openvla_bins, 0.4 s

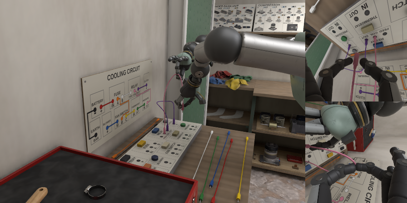R 113 -128 1132, -37 64 -67, -17 -76 -62, 0, tips 0 -9 128, 23 78 145, 0 5 131, -23 78 145. L 145 18 1159, -20 64 74, -87 24 -44, 14, tips 0 17 145, 23 -103 129, 0 -15 146, -23 -102 129. Base. Camera 544, 1 -96 -29

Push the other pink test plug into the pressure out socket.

129 128 130 128 128 128 0 128 128 128 128 128 128 128 128 128 128 128 128 129 129 130 128 128 128 0 128 127 128 128 128 128 128 129 128 128 128 128 128 128 128
